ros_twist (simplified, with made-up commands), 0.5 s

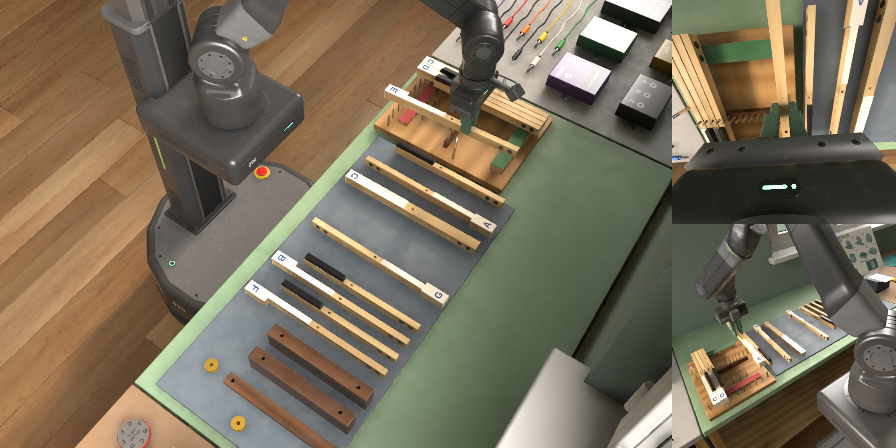R 540 207 129, 4 0 -100, 1 -100 0, 12. Base. Camera 918 -766 1258, -33 45 -83, 81 59 -1

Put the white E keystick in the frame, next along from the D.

twist: {linear: {x: -0.013, y: 0.208, z: -0.005}, angular: {x: -0.01, y: -0.03, z: -0.01}}
gripper: {position: 0.000}
cmd_vel: {linear: {x: 0.000, y: 0.000}, angular: {z: 0.000}}
